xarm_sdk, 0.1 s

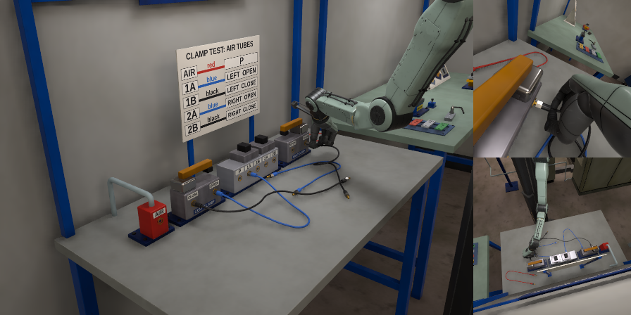R 341 -553 46, 21 -4 -98, -63 -77 -10, 0, tips 23 47 128, 25 66 130, 8 52 86, -13 49 77. Base. Camera 509 1103 689, 9 -92 -38, -100 -8 -2
arm.set_servo_cartesian([341.3, -553.4, 45.9, -174.2, -10.7, -40.6])
arm.set_gripper_position(0)
arm.move_thumb(22.7, 46.6, 128.5)
arm.move_index(24.8, 65.6, 130.3)
arm.move_middle(8.3, 51.9, 86.2)
arm.move_ring(-13.2, 48.7, 76.8)
base.move(0.0, 0.0, 0.0)

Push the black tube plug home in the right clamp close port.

arm.set_servo_cartesian([342.2, -554.6, 45.8, -174.2, -10.7, -40.6])
arm.move_thumb(25.7, 65.6, 117.5)
arm.move_index(28.8, 46.6, 119.3)
arm.move_middle(8.3, 51.9, 82.2)
arm.move_ring(-13.2, 48.7, 73.8)
base.move(-0.1, 0.0, 0.0)
